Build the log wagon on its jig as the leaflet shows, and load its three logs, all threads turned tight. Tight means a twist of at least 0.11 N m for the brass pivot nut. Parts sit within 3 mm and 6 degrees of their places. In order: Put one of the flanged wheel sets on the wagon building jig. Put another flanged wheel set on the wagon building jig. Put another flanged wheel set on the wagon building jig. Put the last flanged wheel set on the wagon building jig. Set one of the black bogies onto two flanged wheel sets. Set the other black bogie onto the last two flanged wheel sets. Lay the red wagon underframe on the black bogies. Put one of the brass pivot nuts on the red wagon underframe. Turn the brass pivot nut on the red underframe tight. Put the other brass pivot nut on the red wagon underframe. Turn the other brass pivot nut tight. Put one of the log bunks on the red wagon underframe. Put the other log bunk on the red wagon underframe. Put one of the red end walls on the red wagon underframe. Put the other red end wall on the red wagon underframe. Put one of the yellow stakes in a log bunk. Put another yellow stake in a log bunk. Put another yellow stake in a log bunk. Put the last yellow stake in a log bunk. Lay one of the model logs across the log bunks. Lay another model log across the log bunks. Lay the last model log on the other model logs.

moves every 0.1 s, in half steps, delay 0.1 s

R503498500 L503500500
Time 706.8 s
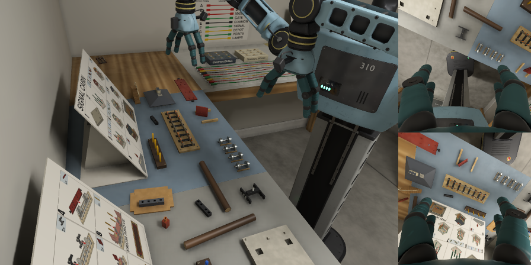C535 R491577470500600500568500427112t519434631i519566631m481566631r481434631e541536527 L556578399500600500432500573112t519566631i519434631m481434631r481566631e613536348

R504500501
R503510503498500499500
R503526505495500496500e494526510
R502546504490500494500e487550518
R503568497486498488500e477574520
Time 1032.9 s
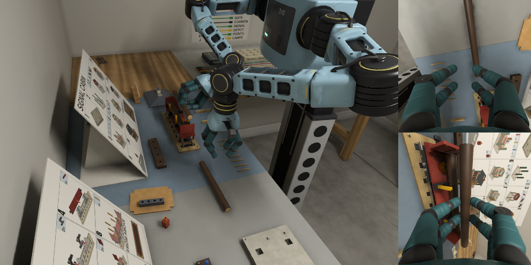C535 R491618463422557474446418482013t519487630i519516631m481515630r481486630e502549536 L519622403500600500401500486025t519521631i519479631m481479631r481522631e581549362

R500510506503498500500
R502512504
R502512504
R502514501
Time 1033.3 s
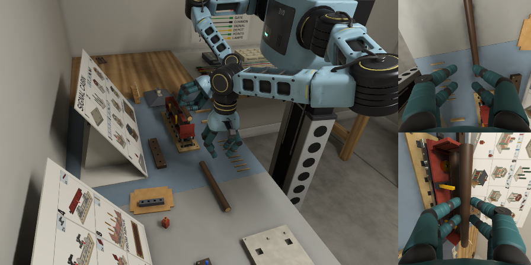C535 R491619463422558474446418480013t519487630i519516631m481515630r481486630e502549536 L519622403500600500401500486025t519521631i519479631m481479631r481522631e581549362

R502514501
R502514501
R503512503
R503512503
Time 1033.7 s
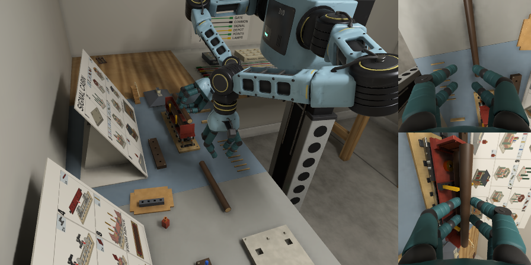C535 R491622463422558474446418480013t519487630i519516631m481515630r481486630e502551535 L519622403500600500401500486025t519521631i519479631m481479631r481522631e581549362

R503512503
R503512503
R505512504
R505512504
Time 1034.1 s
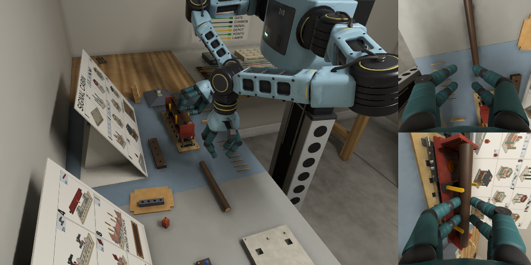C535 R491624463422558474446418480013t519487630i519516631m481515630r481486630e502552534 L519622403500600500401500486025t519521631i519479631m481479631r481522631e581549362

R503514503
R503514503
R502512501
R502510501
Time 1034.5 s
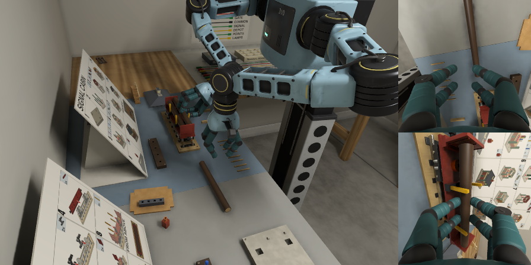C535 R491627463422558474446418480013t519487630i519516631m481515630r481486630e503554534 L519622403500600500401500486025t519521631i519479631m481479631r481522631e581549362

R502508501
R502508504
R502508504
R502506504
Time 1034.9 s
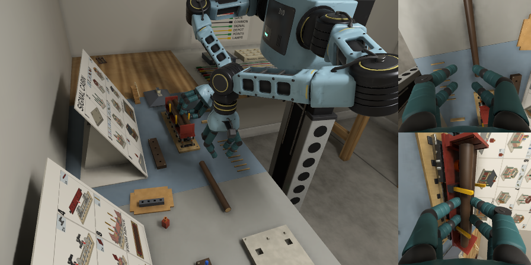C535 R491628463422558474446418480013t519487630i519516631m481515630r481486630e503554533 L519622403500600500401500486025t519521631i519479631m481479631r481522631e581549362

R503506503
hold
R502498501
hold
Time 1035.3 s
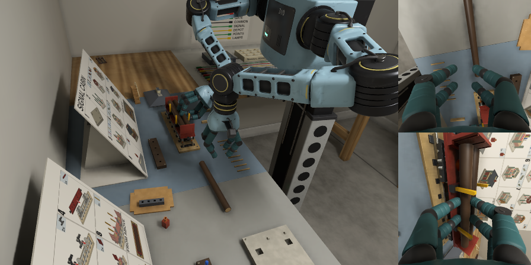C535 R491629463422557474446418480013t519487630i519516631m481516630r481486630e503555533 L519622403500600500401500486025t519521631i519479631m481479631r481522631e581549362

hold
hold
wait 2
R503498503t500510496i500482492m500485494r500513495
R503496503t500505498i500492497m500493498r500506498 L500500500t500502500i500498500m500498500r500502500
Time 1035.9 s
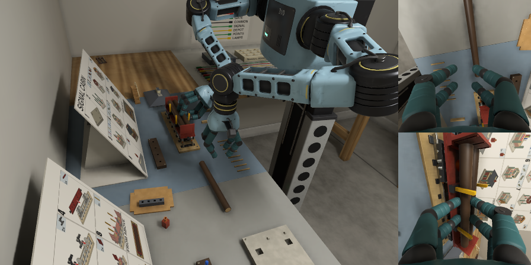C535 R491629463422558474446418480013t519487630i519516631m481515630r481486631e503555533 L519622403500600500401500486025t519521631i519479631m481479631r481522631e581549362

Rt500499500i500501500m500501500r500499500 L496504486500496500500
R505494504t500497500i500503500m500503500r500498500 L489508467500490500500i500498500
R512490508m500503500r500498500 L483520446500480500500
R521484510 L479530432500472500500
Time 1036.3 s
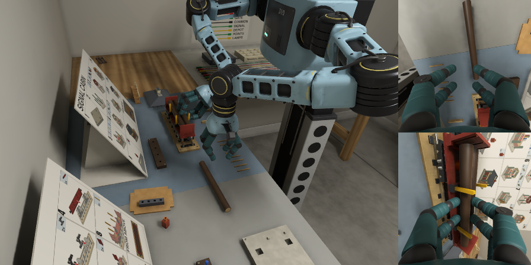C535 R491628463422558474446418480018t519484631i519518631m481518631r481484631e503555533 L518623400500600500401500483029t519523631i519478631m481477631r481523632e581549362

R531474519t500498500m500499500r500498500 L483538440499472502500
R537466534503500497500t500498500m500499500 L488540455499478502500
R522464572506500487500t500498500m500500501r500498500 L494530476499486502500
R500470611511500472500m500501500
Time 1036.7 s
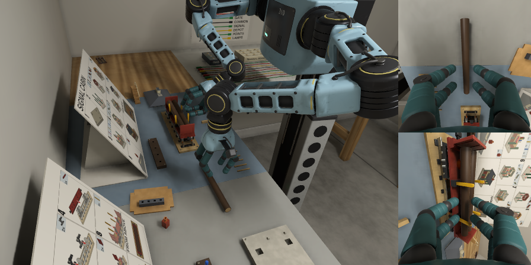C535 R496624467423559474445419479021t519482631i519519631m481518631r481482631e502553535 L515629390501600501405501470030t519523631i519477631m481477631r481523632e582550362

R476478641516500453500m500501500
R464486654521502439500
R459490658523502430500
R457490656523504427500e565444675
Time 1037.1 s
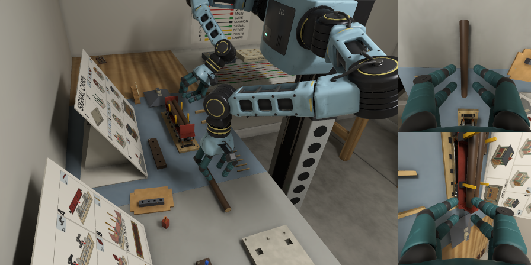C535 R492622489440578481427437472022t519481631i519519631m481519631r481481631e502542557 L514630390500600500405500468030t519523631i519477631m481477631r481523632e581550362

R457492653522504426500e572474655
R454494651520504425500e569506628
R456496642518502431500e555518590
R458498631515500439500
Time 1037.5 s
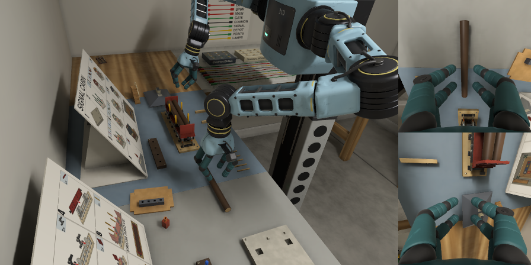C535 R486621514475597494409474468022t519481631i519519631m481519631r481481631e512535583 L515630390500600500405500468030t519523631i519477631m481477631r481523632e582550362

R468500604511500457500
R477500578508500472500 L502498501
R488500548
hold
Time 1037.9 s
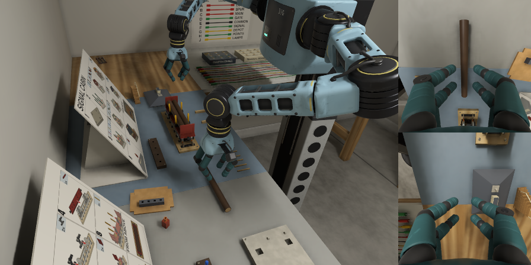C535 R481622530499600499406498467022t519481631i519519631m481519631r481481631e518538591 L514630390500600500405500468030t519523631i519477631m481477631r481523632e582550362

hold
hold
hold
Re495490496 L503508500e490490502
L503520500
